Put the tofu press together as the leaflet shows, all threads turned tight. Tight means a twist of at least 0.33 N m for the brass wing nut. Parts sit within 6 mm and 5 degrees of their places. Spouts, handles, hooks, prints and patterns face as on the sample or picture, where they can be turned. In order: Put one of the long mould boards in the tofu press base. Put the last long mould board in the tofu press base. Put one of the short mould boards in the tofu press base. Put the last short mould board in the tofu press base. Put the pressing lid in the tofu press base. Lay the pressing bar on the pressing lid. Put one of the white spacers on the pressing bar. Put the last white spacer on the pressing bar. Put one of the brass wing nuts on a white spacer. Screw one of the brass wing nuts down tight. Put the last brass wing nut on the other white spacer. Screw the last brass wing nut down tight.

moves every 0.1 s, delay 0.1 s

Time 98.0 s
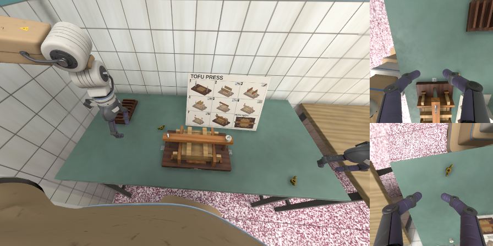C552 R636618291502599510403499525039t500472646i500528646e638527237 L439605327500600500506500600046t500532645i500469646e393516307 E514552

R552512479509501497500
R552512479508501497500
R552511480508501497500
R551509481508501497500
R550508481507501497500
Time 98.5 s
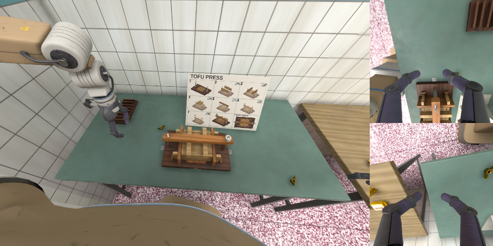C552 R663625282506597524404499528039t500472646i500528646e642536219 L439605327500600500506500600046t500532645i500469646e393516307 E514552

R541504484505501497500
R529501489503501498500
R515499494
R504498498
R499498499
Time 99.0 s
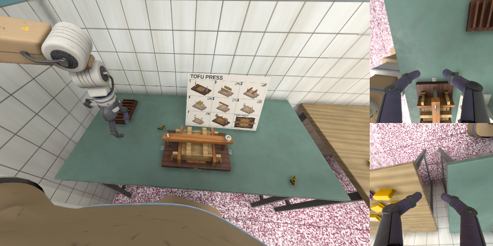C552 R680627276509595530404500529039t500472646i500528646e642538215 L439605327500600500506500600046t500532645i500469646e393516308 E514552

hold
hold
hold
R498498500
R496498501
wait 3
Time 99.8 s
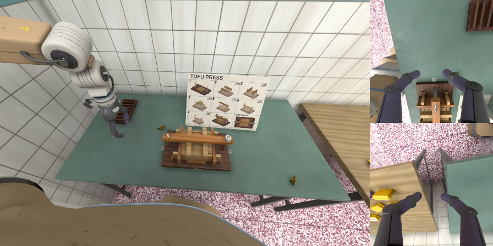C552 R679627276509595530404500529039t500472646i500528646e642538215 L439605327500600500506500600046t500532645i500469646e393516307 E514552

B500499503
B500496511
B499492523
B499487535
B499483546
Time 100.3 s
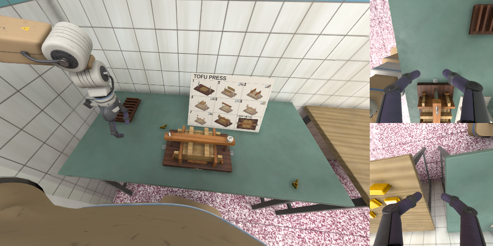C552 R679627276509595530404500529039t500472646i500528646e641538213 L439605327500600500506500600046t500532645i500469646e394516309 E514552

B500479556
B500476565
B499474572
B499472577
B500470581
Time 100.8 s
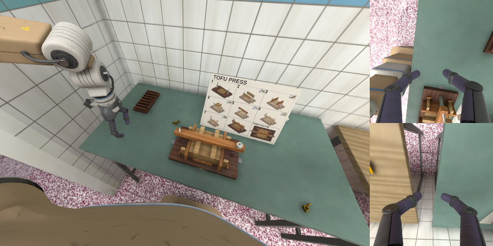C552 R679627276509595530404500529039t500472646i500528646e640538212 L439605327500600500506500600046t500532645i500469646e394516311 E514552

B500469583
B499470581
B499471580
B500473576
B500475570
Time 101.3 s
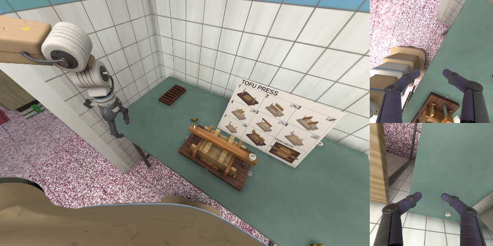C552 R679627276509595530404500529039t500472646i500528646e640538212 L439605327500600500506500600046t500532645i500469646e394516311 E514552

B499478561
B499481551
B499484542
B500489528
B500494516
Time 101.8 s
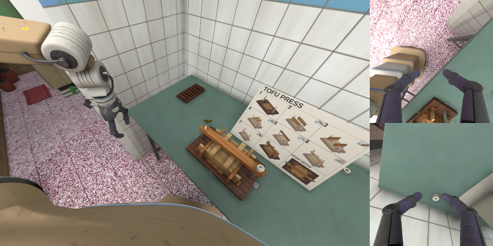C552 R679627276509595530404500529039t500472646i500528646e641538214 L439605327500600500506500600046t500532645i500469646e393516309 E514552

hold
hold
hold
hold
hold
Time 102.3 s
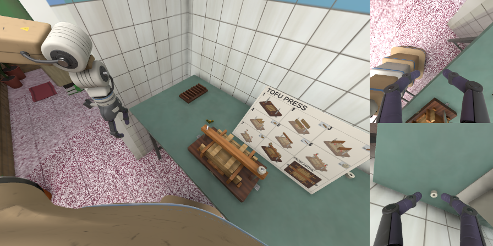C552 R679627276509595530404500529039t500472646i500528646e642538215 L439605327500600500506500600046t500532645i500469646e393516307 E514552

hold
hold
R499501503
R500505508
R500513517
R501520524500499500500
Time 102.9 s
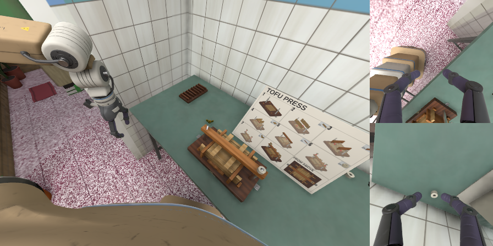C552 R679629278509595530404500529039t500472646i500528646e642538218 L439605327500600500506500600046t500532645i500469646e393516308 E514552

R501523528
R501521525501499499500
R501515518
R500507509
R499500503
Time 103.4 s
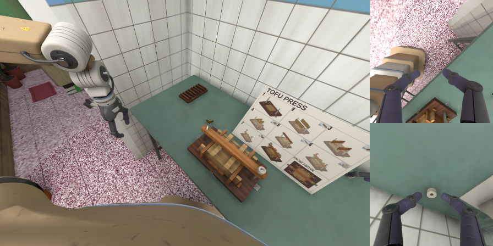C552 R681640290508595530404500527039t500472646i500528646e639544234 L439605327500600500506500600046t500532645i500469646e393516307 E514552

hold
hold
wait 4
R499498498
hold
R499498499
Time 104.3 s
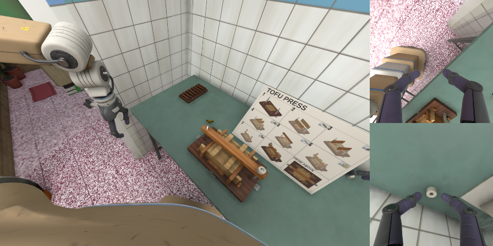C552 R681640291509595531404500527039t500472646i500528646e639545235 L439605327500600500506500600046t500532645i500469646e393516307 E514552

hold
hold
R499499500
R499502502
R500507505
R500511507
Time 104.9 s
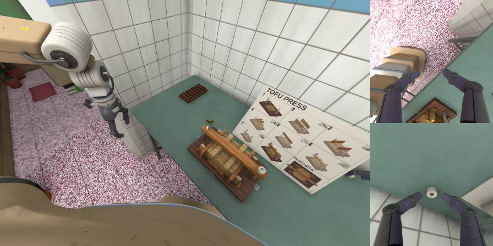C552 R681641292509595531404500527039t500472646i500528646e638545236 L439605327500600500506500600046t500532645i500469646e393516307 E514552

R500510506
R500506504500500500500
hold
R498499500
hold
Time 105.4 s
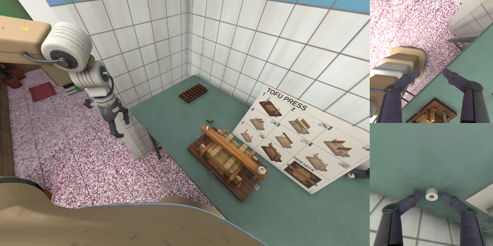C552 R682645294509595530404500527039t500472646i500528646e636550241 L439605327500600500506500600046t500532645i500469646e393516307 E514552

Rt500504500i500496500
hold
Rt500505500
Rt500505500i500496500
Ri500496500
Rt500505500
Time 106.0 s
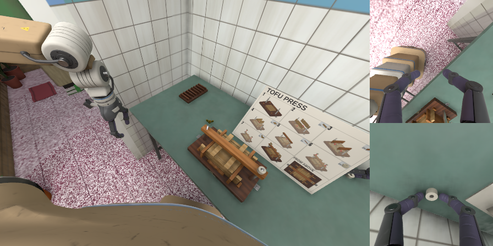C552 R682645294509595530404500527030t500476646i500523646e636550242 L439605327500600500506500600046t500532645i500469646e393516307 E514552

Rt500505500i500496500
Rt500505500i500496500
Rt500505500
Rt500505500i500499501
Rt500505498i500493498
Rt500510496i500484494
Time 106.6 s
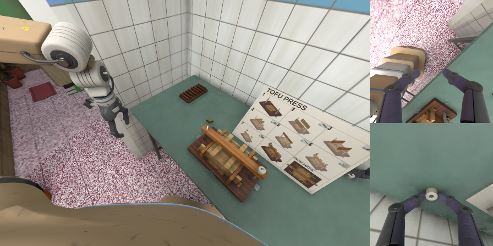C552 R682645294509595530404500527022t500481647i500520647e636550242 L439605327500600500506500600046t500532645i500469646e393516307 E514552

Rt500515493i500477490
Rt500514494
Rt500515494
hold
hold
R498494499
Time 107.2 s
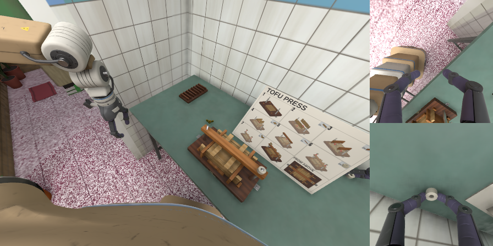C552 R682645294509595530404500527018t500483645i500518646e636550242 L439605327500600500506500600046t500532645i500469646e393516307 E514552

R498488498
R498475496t500512496i500481493
R496465493t500507498i500488496
R490460485t500506498i500490497
R485464478t500508497i500488496
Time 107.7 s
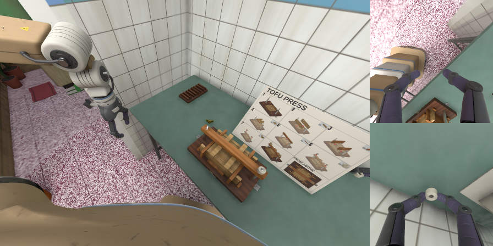C552 R681635293509595531404500527019t500482646i500518646e638544236 L439605327500600500506500600046t500532645i500469646e393516307 E514552

R486474478t500510496i500486495
R490486485t500512496i500483494
R494495493t500513495i500481492
R497498498t500508498i500488496
Rt500506498i500490497
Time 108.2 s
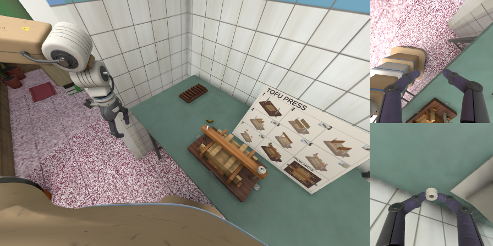C552 R676627286509595530404500527019t500482646i500518646e641537222 L439605327500600500506500600046t500532645i500469646e393516308 E514552

hold
hold
B501503494
B502509484
B504517471
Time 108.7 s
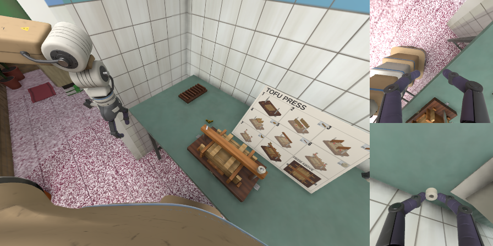C552 R676627286508595530404500527020t500482646i500518646e641538223 L439605327500600500506500600046t500532645i500469646e392516307 E514552

B506524460
B508530449
B509535438
B511540430
B512543424
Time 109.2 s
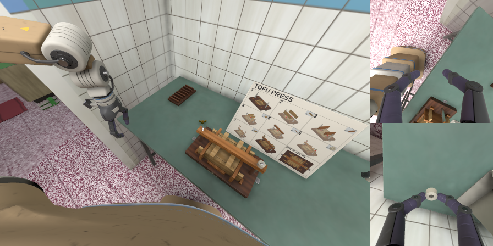C552 R676627286509595530404500527020t500482646i500518646e643537225 L439605327500600500506500600046t500532645i500469646e393516304 E514552

B513546419
B513546417
B514548416
B513546419
B513545421
